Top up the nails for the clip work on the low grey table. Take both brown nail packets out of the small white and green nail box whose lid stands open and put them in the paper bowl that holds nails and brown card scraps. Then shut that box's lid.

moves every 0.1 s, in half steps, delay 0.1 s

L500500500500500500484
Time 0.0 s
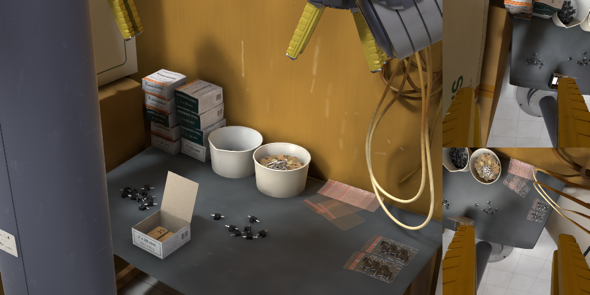C529 R548616531500600500591500459110e553563446 L444621580500600500591500459110e381572522

L520504483502502499500
L548512458502504499500
L559526437504506499500
L550540432506506498500
L537554430505508496500
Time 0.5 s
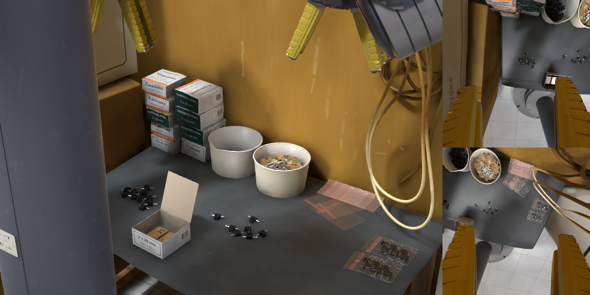C529 R548616531500600500591500459110e553563446 L453625570501600502590500456100e385574518

L527564428505508496500
L520572426505508496500
L519574425506508495500
L519572428506510495500
L519570428506510495500
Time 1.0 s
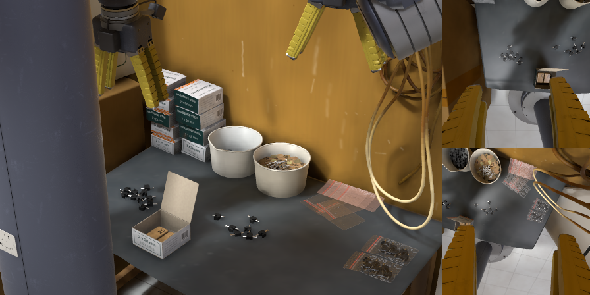C529 R548616532500600500591500459110e553563446 L460643551504600507586500450094e383576506

L519572428505508496500
L519572425505508496500
L517572426505508496500
L519572428506508495500e509502476
L518566433505508496500
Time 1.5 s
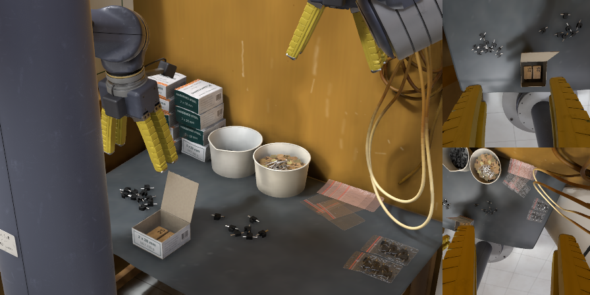C529 R548616531500600500591500459110e553563446 L465663531508599511582500443094e384577496

L514556443505508496500
L511542455503506497500
L506528468
L504514483502502499500
L500506494
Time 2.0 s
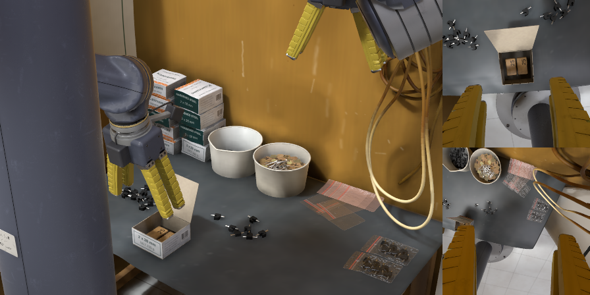C529 R548616531500600500591500459110e553563446 L468675518510599513579500439094e387578491

hold
hold
L501504502
L504534505
L508564509
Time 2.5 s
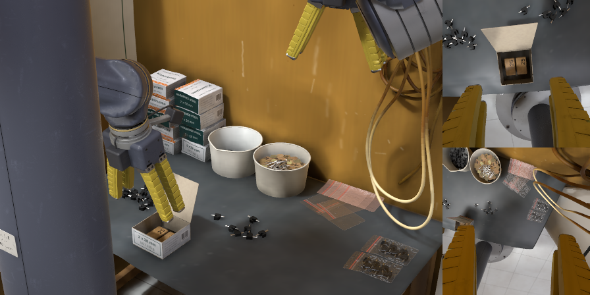C529 R548616531500600500591500459110e553563446 L469677518511598514579500438094e388578491

L509572511
L506564510500502500500
L505550506
L504538505500500500477
L503524503
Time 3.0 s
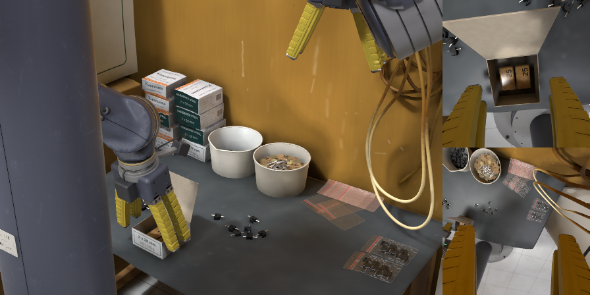C529 R548616531500600500591500459110e553563446 L471694520511598514578500438094e400579496

L503514503
L500508503
hold
hold
hold
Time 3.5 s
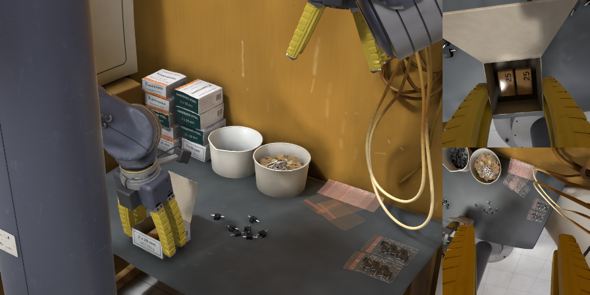C529 R548616531500600500591500459110e553563446 L471697521511598514578500438072e404579498

R470500484498504501484 L503478500503502497500e474500501
R441500466495506504500 L506458500508504491500
R429502461495508504500 L508456501512506487500
R434504467494510505500 L514462504517506483500
R434512476492510507500 L518468505521508479500
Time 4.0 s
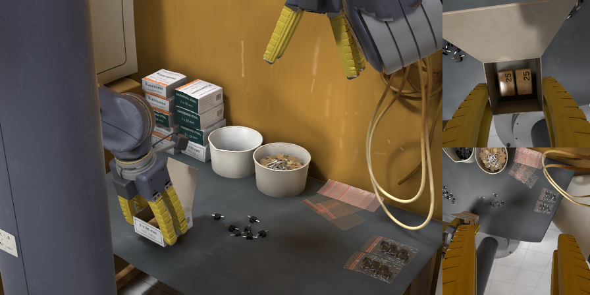C529 R536616525498600498589501455107e549566442 L473689521518596520576499435072e396579496

R437520486491512508500 L517472504523510475500
R439532498488516508500 L518472505523510475500
R444540506487520509500 L517474504523510475500
R445546514488520511500 L521472506524510473500
R448548517488520511500 L517474504526510475500e485498462
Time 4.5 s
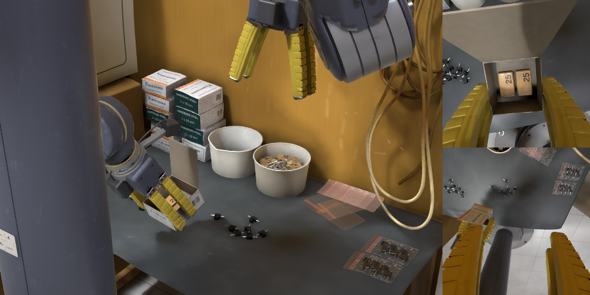C529 R520624523489599489581502442094e540569444 L477681523541584536570497428072e387578490

R451544517488518511500 L515476502523508477500
R457538514489518509500 L514478504520508480500e497498463
R461536513491516508500 L513478502520508480500e499498474
R461536513492516507500 L511480504518508481500e498498491
R462536515492516507500 L514480501517508483500
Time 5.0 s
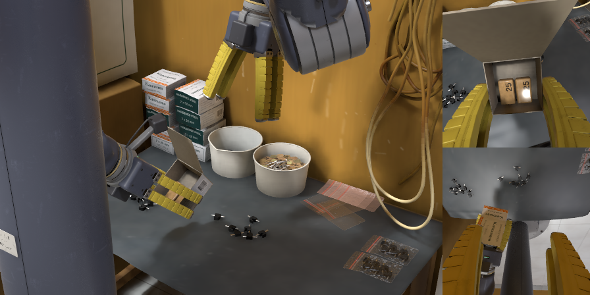C529 R507635528478596481570502429094e529571453 L481675524559566547563498423072e385577482

R461540513491516508500 L514480501517506483500
R457546511491516508500 L513478502518506481500
R457546509492514507500 L511482504515506484500
R464544505495510507500 L510486502508506488500
R479534500498506504500 L504492502505504493500
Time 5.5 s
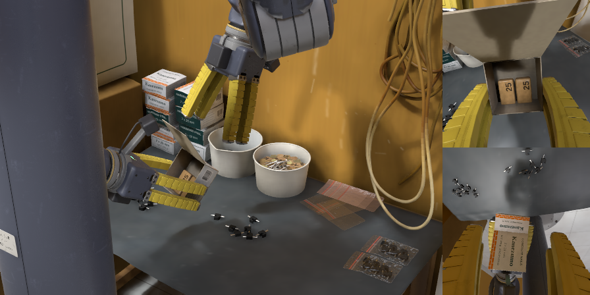C529 R496647531468592476560500420094e520570461 L485670524571549551558500419072e385578488

R486524496
R495514497
R497506500
hold
hold
R492522494
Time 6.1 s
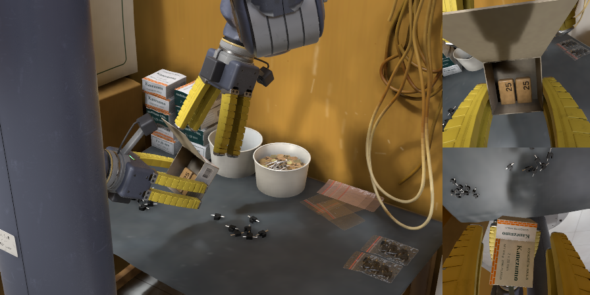C529 R494652530467591477558500419094e518570463 L485670524572547551557500418072e385578490

R484544488498502501500
R482548486
R488538492500500500477
R492526494
R495516497
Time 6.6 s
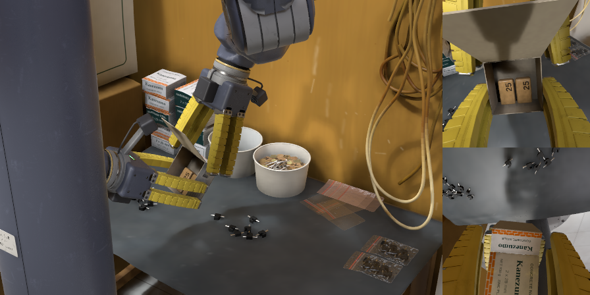C529 R490661528466591476558500418094e515570465 L485670524572547551557500418072e385578490

R497508497
hold
hold
R500500500
hold
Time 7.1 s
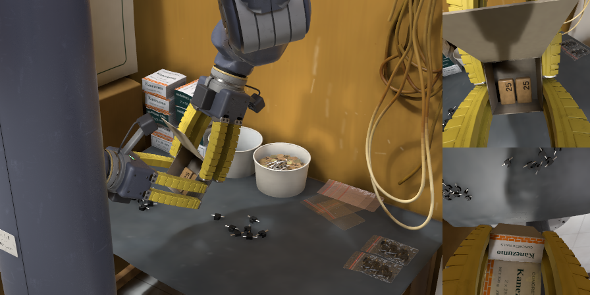C529 R490663527466591476558500418072e514570465 L485669524572547551557500418072e385578490

hold
L500500500500500500522
hold
hold
hold
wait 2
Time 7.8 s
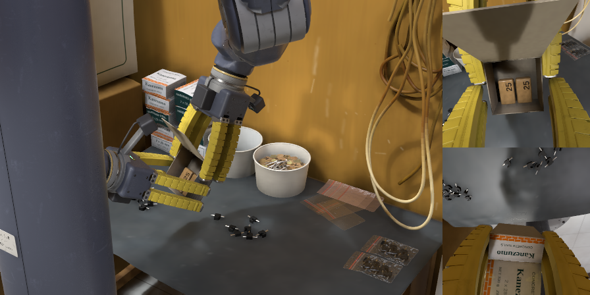C529 R490663527466591476558500418072e514570465 L485670524572547551557500418095e385578490

R505500503
R530500522
R555500542502498499500
R563500551506494495500
R561500548511490491500
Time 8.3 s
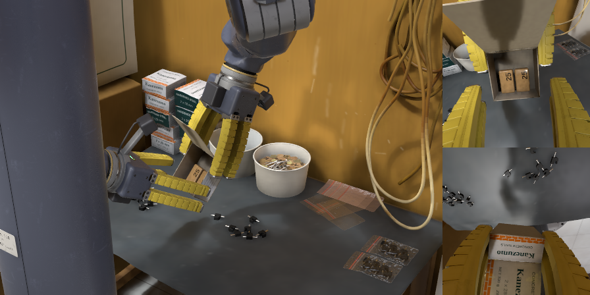C529 R496663532466591476558500419072e516567471 L485670524572547551557500418095e385578490

R552502547514484488500
R547504547518478484500
R542504545521476481500
R542504545521476482500
R541504547522476483500
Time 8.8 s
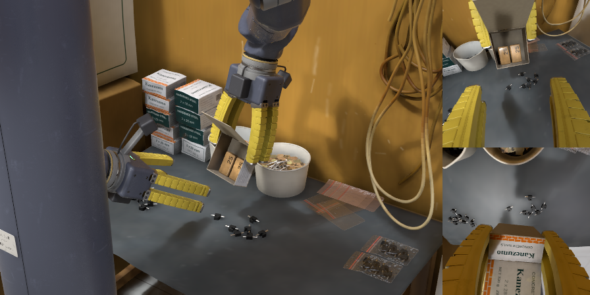C529 R510664544481597485571503430072e519561481 L485670524572547551557500418095e385578490

R541502547522476483500
R543504542523476480500
R540504545523476480500
R533504540521478484500
R528502534516480488500
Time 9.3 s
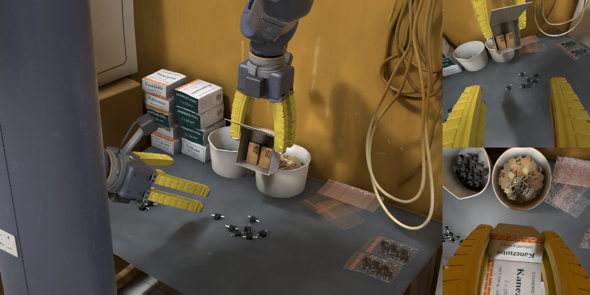C529 R521665557499600503586502448072e521558484 L485670524572547551557500418095e385578490

R521502524511486491500
R513500515508492493500
R507500508505496496500
hold
hold
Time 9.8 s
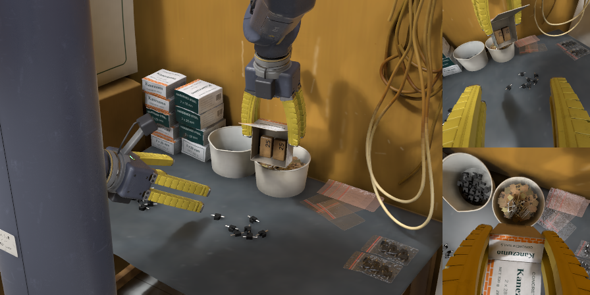C529 R526666563505599512591500459072e522557485 L485670524572547551557500418095e385578490

hold
R513498523512500495500
R524496548523500490500
R523496554525500489500
R520500547525500489500
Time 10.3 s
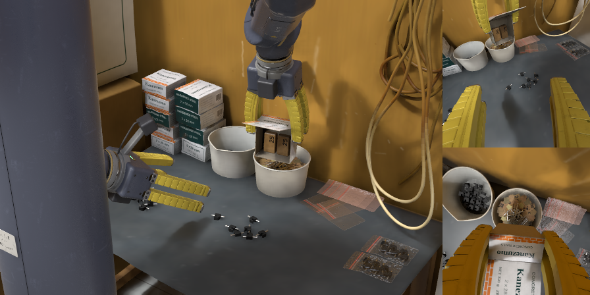C529 R528665568509597521591500459072e522556487 L485670524572547551557500418095e385578490

R515502535525502489500
R511504525522502489500
R506506513520500490500
R502508506519500491500
R502512496517500493500
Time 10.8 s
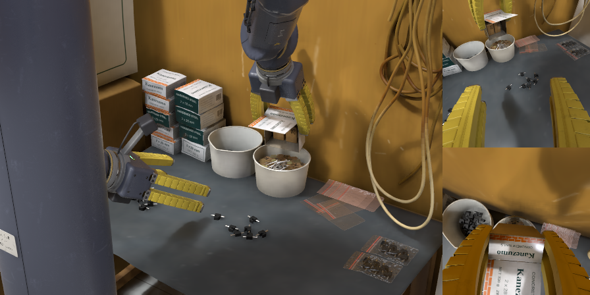C529 R532666577518590540591500458072e519555489 L485670524572547551557500418095e385578490

R496512495517500493500
R496510493516500491500
R495510491515500492500
R496508493517500493500
R498504494519500491500
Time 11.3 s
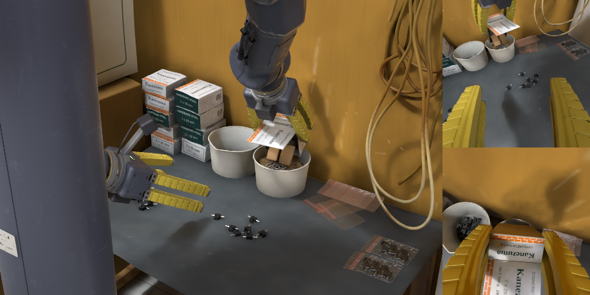C529 R532669575525581553591500458072e517560483 L485670524572547551557500418095e385578490

R498500494519500491500
R499494498520500490500
R502492499519500491500
R500490503517498493500
R501492502513500494500
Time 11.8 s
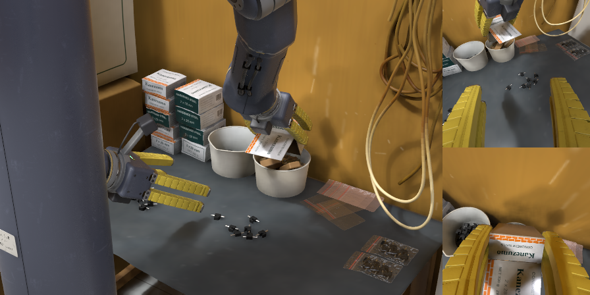C529 R531669574530569566591500458072e514563478 L485670524572547551557500418095e385578490

R498494501507500496500
R498496501504500499500
hold
hold
hold
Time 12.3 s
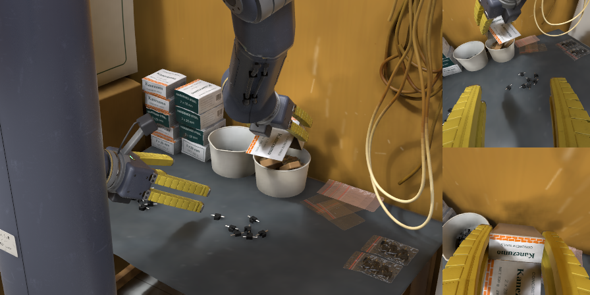C529 R531667574532563571591500458072e513563478 L485670524572547551557500418095e385578490

hold
hold
R500496497494502502500
R500488497487502506500
R502484499484500506500
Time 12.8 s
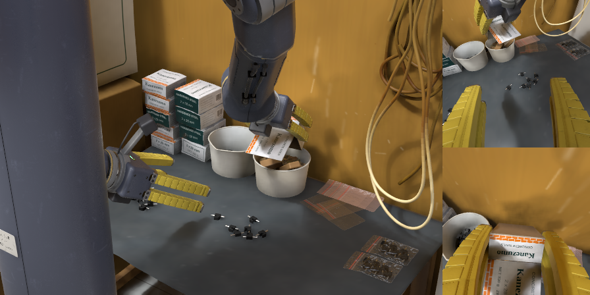C529 R531667574532565569591500458072e514564476 L485670524572547551557500418095e385578490

R499482498484500509500
R492486491479502513500e524506479
R488488481473506518500
R476492473472508519500
R472496466472512522500
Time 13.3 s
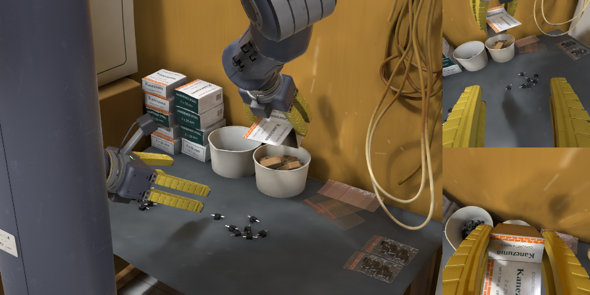C529 R530663572526579555589502455072e522566469 L485670524572547551557500418095e385578490

R470502460472514522500
R470502460472514522500
R467502460473514524500
R468504461474514522500
R470504460473516521500
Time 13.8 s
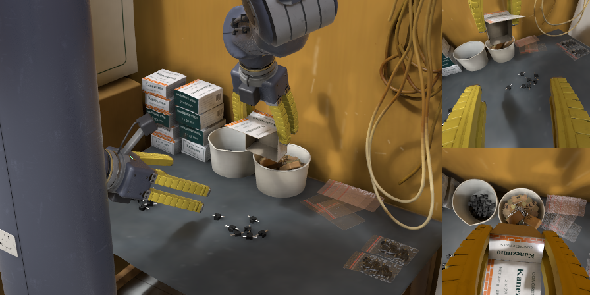C529 R522662562513594531583507444072e521568467 L485670524572547551557500418095e385578490

R470502460472516522500
R470502460472514522500
R470502460472514522500
R470502460473514521500
R470502460473514521500
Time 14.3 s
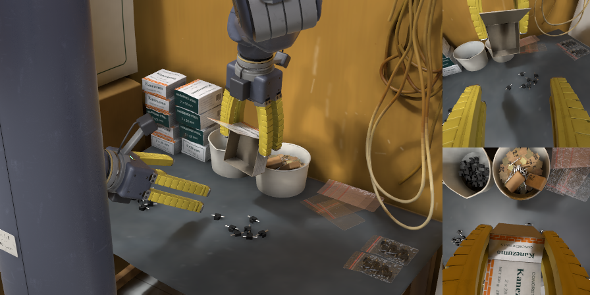C529 R513663551495600506573508432072e517567469 L485670524572547551557500418095e385578490

R469502458472514522500
R468500461472516522500e497488524
R466498461475514520500
R466500458478512517500
R457502458483508515500
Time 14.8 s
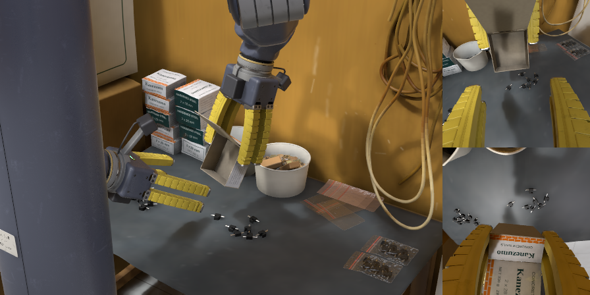C529 R505663540475595484562503421072e515565474 L485670524572547551557500418095e385578490

R452502457488506511500
R453500462
R457498469497502503500
R466500477
R478500484
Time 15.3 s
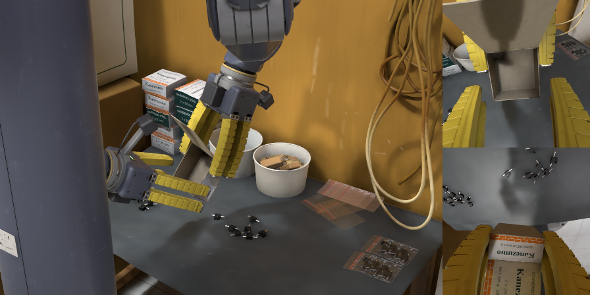C529 R493663529466591477557501418072e509569467 L485670524572547551557500418095e385578490

R488500492
hold
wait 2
L500500500500500500476
hold
hold
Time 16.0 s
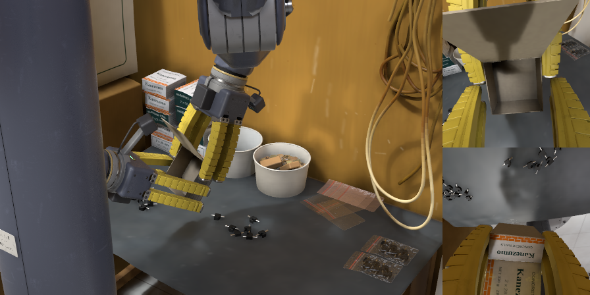C529 R490663527466591477557500418072e507571464 L485670524572547551557500418095e385578490

hold
hold
hold
hold
hold
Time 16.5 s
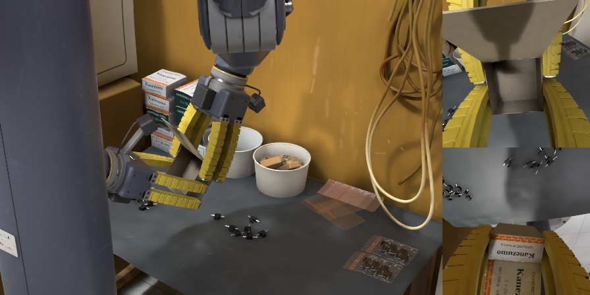C529 R490663527466591477557500418072e507571464 L485670524572547551557500418072e385578490

R500500500500500500521
hold
hold
hold
hold
hold
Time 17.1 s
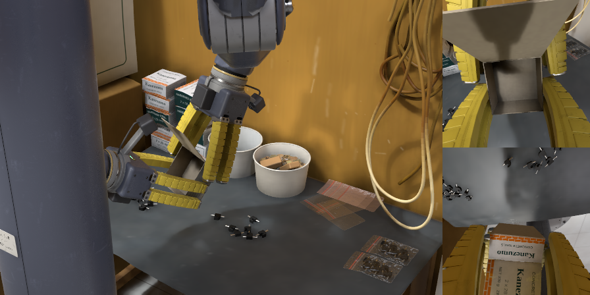C529 R490663527466591477557500418095e507571464 L485670524572547551557500418072e385578490

R507486502
R519458507
R532440503 L497506500495498504500
R539444490 L490518501486492515500
R538458477 L485524498482490522500
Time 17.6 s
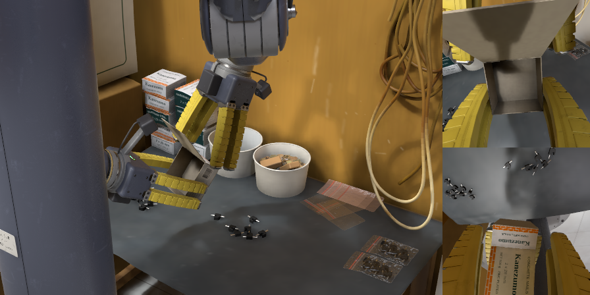C529 R493655528466591477557501418095e508572461 L485670524571548551558500418072e385578489

R536472468e521510463 L485520498480492520500
R536482463 L487518498483494517500e506498468
R535488461 L489518496485494516500e503500497
R535490455 L487520498485492519500
R540490449 L486520496483492520500
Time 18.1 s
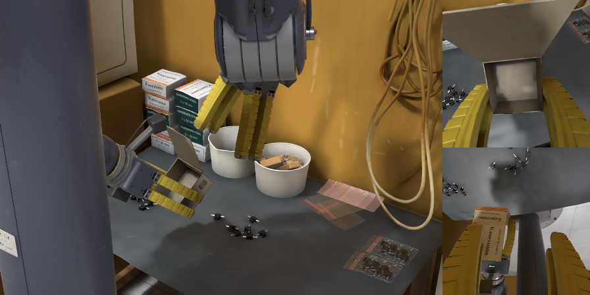C529 R503648520466591477557501418095e513575450 L481676523558567546564497423072e386577480

R540492449 L486522496480492520500
R540492452 L482526495477492523500
R535492455 L480528496476490527500
R525494468 L479530494474490528500
R516498478 L482530495473490527500
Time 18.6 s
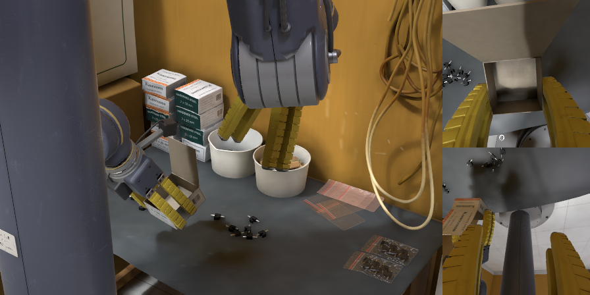C529 R514645507466591477557501418095e518577437 L477682523539585536571497429072e387578488

L482530495474490525500
R503500497 L482530495476490524500
L486530496479492521500
L489530496485494516500
L493530498491496511500
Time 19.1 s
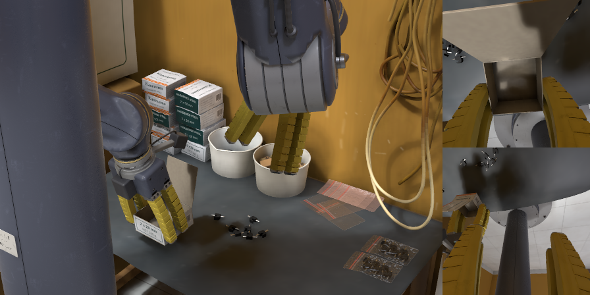C529 R516645504466591477557500418095e519577434 L472690521516597518577499436072e397579494

L497526500
L500518500498498501500
L499512498498498501522
hold
hold
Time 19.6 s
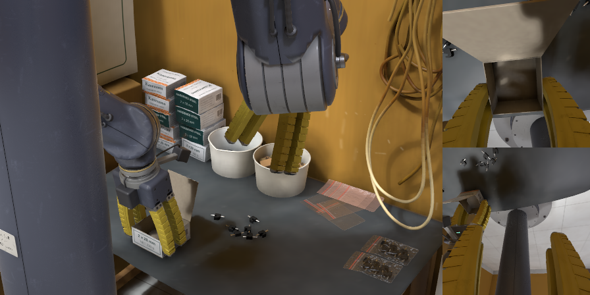C529 R516645504466591477557500418095e519577435 L471696521511598513578500438072e404579496

hold
hold
hold
hold
hold
L500462500
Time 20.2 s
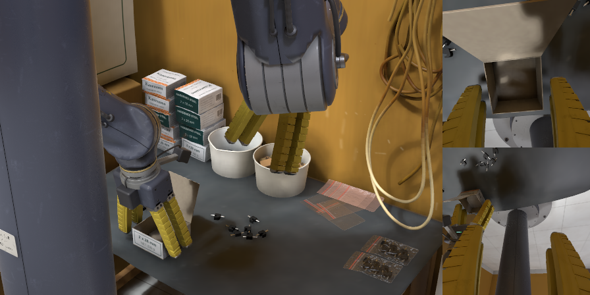C529 R516645504466591477557500418095e519577435 L471696521511598513579500438095e404579496

L501422502500500500460
L504406507500500500460
L512410516500500500460
L522422531
L534434545e510500518
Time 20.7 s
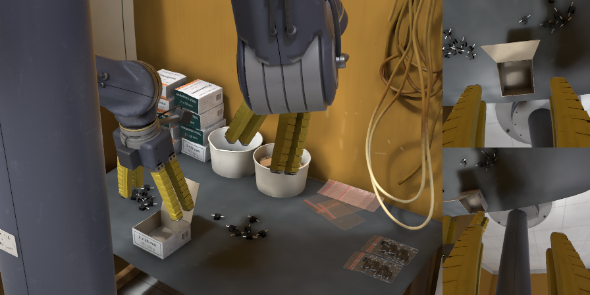C529 R516645504466591477557500418095e519577435 L473676523511598513578499438095e393579492

L549452558501500502460e533502535
L552474566501500502460
L555496569500500500461
L552512569
L542532551
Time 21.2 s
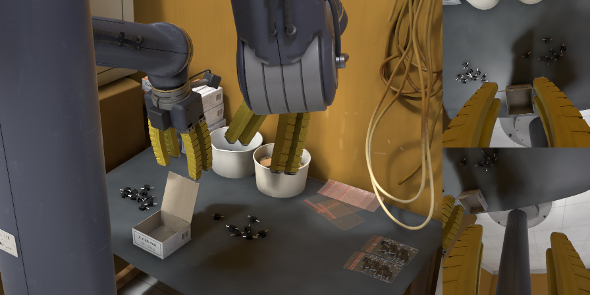C529 R516645504466591476557500418095e519577435 L486668540511598514578500438049e403578501

L524544527
L496536495
L476520470
L462510454
L458506446
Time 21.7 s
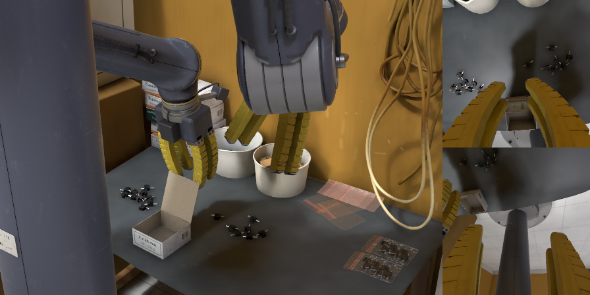C529 R516645504466591477557500418095e519577435 L487676541511598514578500438030e411578506

L458512449e452504470
L461522452
L466538458
L474546464
L483544478
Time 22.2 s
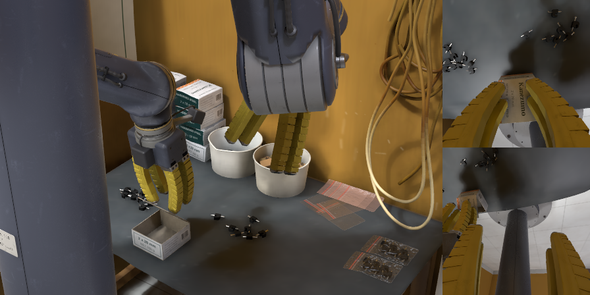C529 R516645504466591477557500418095e519577435 L477682528511598514578500438030e400579497

L488538486
L496526495
L499514498
hold
hold
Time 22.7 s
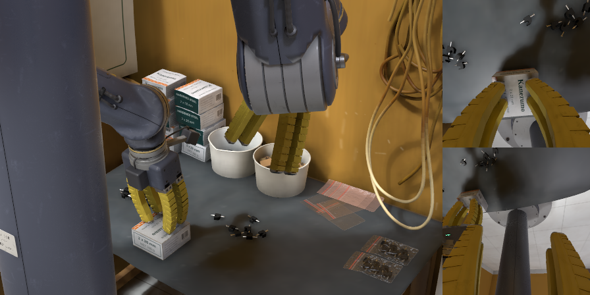C529 R516645504466591477557500418095e519577435 L475690525511598514578500438030e403579497

hold
L497462503
L490422504500500500540e441500485
L483402505500500500540
L478402506500500500540
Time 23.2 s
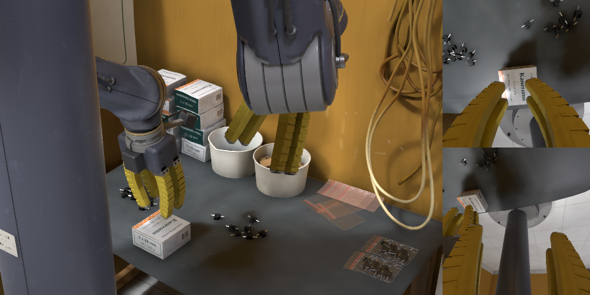C529 R516645504466591477557500418095e519577435 L473679526511598514578500438030e397579495

L475410508500500500540
L475424508500500500540
L481444506500500500537
L487464503
L494484502
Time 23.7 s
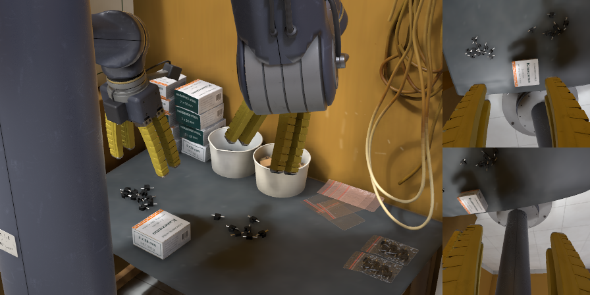C529 R516645504466591477557500418095e519577435 L467659527512598514578499438091e383577490

L498494501
hold
hold
hold
hold
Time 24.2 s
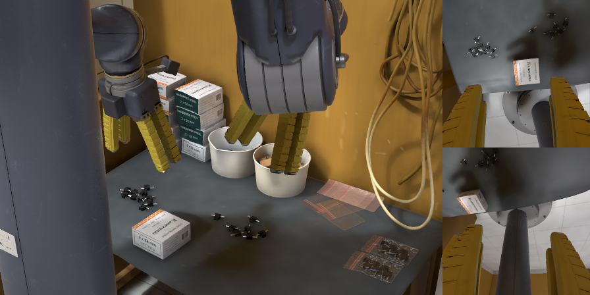C529 R516645504466591477557500418095e519577435 L467657528511598514578500438095e382577489

hold
hold
hold
hold
hold
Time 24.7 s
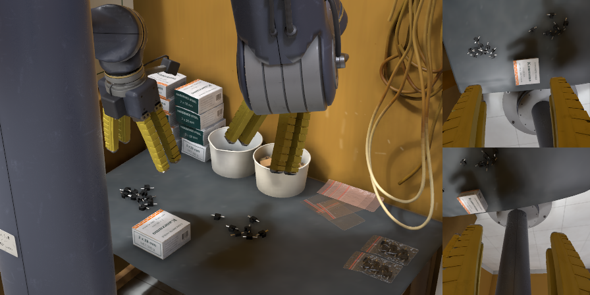C529 R516645504466591477557500418095e519577435 L467657528511598514578500438095e382577489

done
